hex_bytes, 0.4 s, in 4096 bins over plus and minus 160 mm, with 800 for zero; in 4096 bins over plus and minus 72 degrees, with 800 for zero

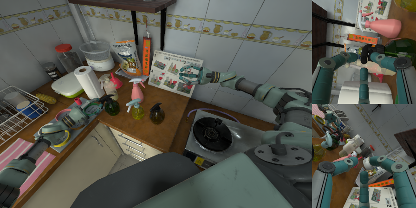R 140 374 537, -99 -1 16, 15 -37 92, 26, tips 0 -21 147, 18 10 146, -18 11 146. L -338 509 456, 62 0 79, 51 77 -40, 30, tips 0 23 147, 19 -12 146, -20 -11 146. Base. Head -22 49. Camera 673, 0 75 66, 100 0 0

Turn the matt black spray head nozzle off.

8097F9803800800800D0A80080080080080080080080080080E7FD7FE800800800CA9800800800800800800800800800800800800800800
